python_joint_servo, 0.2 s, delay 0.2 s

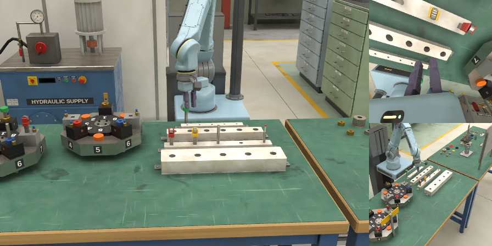R joints -14 16 -31 119 5 51 108, 471 -73 142, 9 5 -99, 51 -86 1, 17. Torso joints 482. Base. Camera 1800 -152 655, -91 5 -40, 5 100 0
arm.servo_j([-0.243, 0.288, -0.535, 2.071, 0.079, 0.894, 1.884])
arm.gripper.move(0.017)
torso.move(0.482)
base.move(0.000, 0.000, 0.000)

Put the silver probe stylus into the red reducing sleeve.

arm.servo_j([-0.462, 0.339, -0.490, 2.027, 0.118, 0.832, 2.154])
